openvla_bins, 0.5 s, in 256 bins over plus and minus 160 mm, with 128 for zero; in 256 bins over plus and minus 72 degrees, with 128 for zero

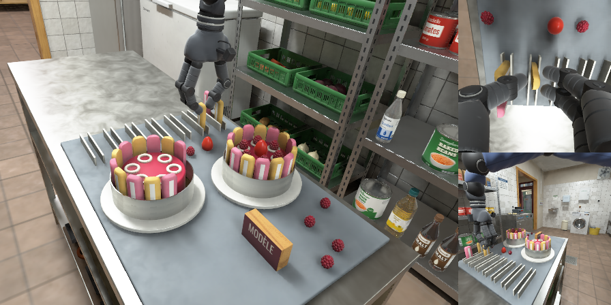R -65 -124 799, -13 84 52, -79 23 -57, 20, tips 0 -22 176, 15 21 178, -15 20 178. Base. Camera 434, 9 -83 -55

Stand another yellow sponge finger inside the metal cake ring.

127 130 130 128 128 128 20 128 131 128 128 125 128 128 124 128 128 128 128
